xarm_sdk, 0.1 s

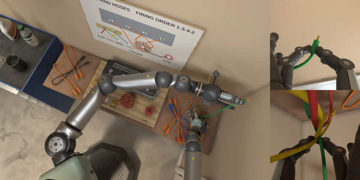R 808 1 134, 73 23 -65, -31 95 0, 0, tips 0 -8 144, 23 88 140, 0 3 146, -23 78 145. L 810 -2 558, 62 -78 9, -24 -8 97, 4, tips 0 9 141, 23 -78 145, 0 -13 147, -23 -78 145. Base. Camera 361 48 1309, 14 26 -96, 87 -50 0
right.set_servo_cartesian([807.5, 0.9, 134.1, -179.8, 49.6, -162.0])
right.set_gripper_position(0)
right.move_thumb(0.0, -7.9, 144.3)
right.move_index(23.0, 88.3, 140.5)
right.move_middle(0.0, 2.9, 146.2)
right.move_ring(-23.0, 77.6, 145.2)
left.set_servo_cartesian([809.6, -2.3, 557.8, 84.8, -13.8, 39.6])
left.set_gripper_position(28)
left.move_thumb(0.0, 8.8, 141.5)
left.move_index(23.0, -77.7, 144.9)
left.move_middle(0.0, -13.1, 147.4)
left.move_ring(-23.0, -77.9, 145.3)
base.move(0.0, 0.0, 0.0)

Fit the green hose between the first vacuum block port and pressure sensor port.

right.set_servo_cartesian([807.1, 0.5, 134.3, -179.8, 49.7, -162.1])
right.move_thumb(0.0, 15.7, 130.4)
right.move_index(23.0, 88.1, 140.5)
right.move_middle(0.0, -32.1, 120.5)
right.move_ring(-23.0, 78.0, 145.4)
left.set_servo_cartesian([809.1, -3.5, 585.5, 85.0, -13.8, 39.5])
left.set_gripper_position(0)
left.move_thumb(0.0, -25.9, 116.0)
left.move_index(23.0, -77.8, 144.8)
left.move_middle(0.0, 42.3, 94.2)
left.move_ring(-23.0, -77.8, 145.3)
